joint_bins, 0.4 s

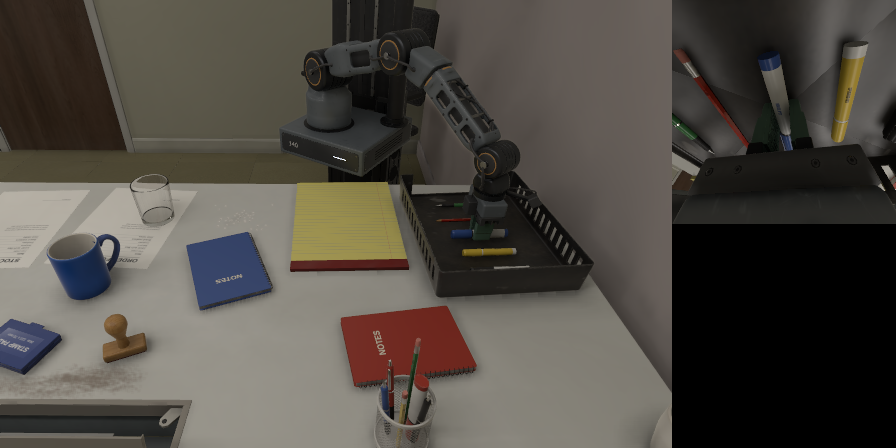R joints -71 64 60 0 56 -56, 250 566 21, 0 0 -100, 79 61 0, 16. Torso joints 535. Camera 1138 759 629, -68 -46 -57, -56 83 0

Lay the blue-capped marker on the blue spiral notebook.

128 124 129 128 131 128 4 128
